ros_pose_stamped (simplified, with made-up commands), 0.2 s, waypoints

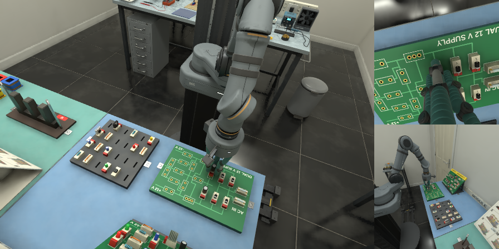R 444 183 848, 0 0 -100, -51 86 0, 19. Base. Camera 843 193 1466, -65 -20 -73, -39 92 9
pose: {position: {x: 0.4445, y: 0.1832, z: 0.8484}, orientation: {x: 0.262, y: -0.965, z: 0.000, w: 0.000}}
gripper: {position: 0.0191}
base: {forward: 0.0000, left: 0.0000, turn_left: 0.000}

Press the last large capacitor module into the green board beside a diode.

pose: {position: {x: 0.4445, y: 0.1832, z: 0.8404}, orientation: {x: 0.262, y: -0.965, z: 0.000, w: 0.000}}
gripper: {position: 0.0002}
base: {forward: 0.0000, left: -0.0001, turn_left: 0.000}
